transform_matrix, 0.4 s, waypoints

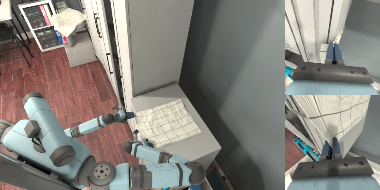R 396 -380 893, 55 -53 -64, 46 -45 77, 7. L 570 -167 887, 68 -66 -30, 22 -21 95, 2. Camera -128 -565 2162, 55 25 -79, 40 -92 -1
right matrix: 0.697 0.462 0.549 0.396 0.717 -0.447 -0.534 -0.380 -0.001 0.766 -0.643 0.893; gripper: 0.007
left matrix: 0.696 0.219 0.684 0.570 0.718 -0.211 -0.664 -0.167 -0.001 0.953 -0.304 0.887; gripper: 0.002

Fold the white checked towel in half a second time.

right matrix: 0.698 0.461 0.548 0.395 0.716 -0.447 -0.536 -0.378 -0.002 0.767 -0.642 0.892; gripper: 0.000
left matrix: 0.696 0.219 0.684 0.569 0.718 -0.211 -0.664 -0.167 -0.001 0.953 -0.304 0.890; gripper: 0.027
